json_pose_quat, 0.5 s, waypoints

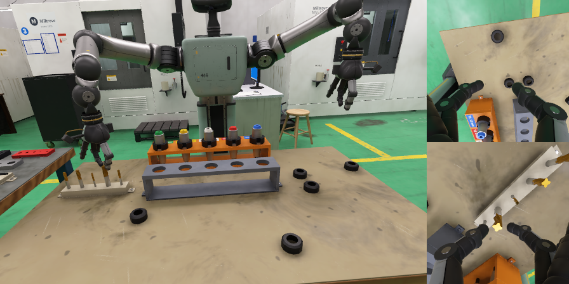R 556 -409 114, 1 0 -100, -62 -79 -1, 27, tips 0 -23 145, 23 102 129, 0 21 146, -23 99 132. L 472 441 262, 0 -1 -100, 99 -17 0, 43, tips 0 31 145, 23 -102 129, 0 -30 147, -23 -103 129. Base. Camera 1265 -28 450, -93 0 -36, 2 100 -5
{"right": {"position": [0.556, -0.409, 0.114], "rotation": [0.004, -0.945, 0.327, -0.004], "gripper": 0.027, "thumb": [0.000, -0.023, 0.145], "index": [0.023, 0.102, 0.129], "middle": [0.000, 0.021, 0.146], "ring": [-0.023, 0.099, 0.132]}, "left": {"position": [0.472, 0.441, 0.262], "rotation": [0.003, 0.765, 0.644, -0.005], "gripper": 0.043, "thumb": [0.000, 0.031, 0.145], "index": [0.023, -0.102, 0.129], "middle": [0.000, -0.030, 0.147], "ring": [-0.023, -0.103, 0.129]}, "base": [0.000, 0.000, 0.000]}

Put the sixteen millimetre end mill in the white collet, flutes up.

{"right": {"position": [0.556, -0.409, 0.063], "rotation": [0.004, -0.945, 0.327, -0.005], "middle": [0.000, 0.022, 0.146], "ring": [-0.023, 0.103, 0.128]}, "left": {"gripper": 0.044, "thumb": [0.000, 0.032, 0.144]}}
